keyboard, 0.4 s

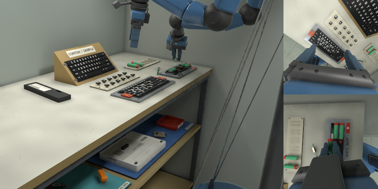R 204 368 1695, 13 86 49, 96 1 -29, 17. L -17 238 1341, -9 99 8, -6 -9 99, 94. Base. Camera 443, 2 32 95, 100 -7 0

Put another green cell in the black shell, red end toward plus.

R> d12 f14 s4 k1 e11 x6
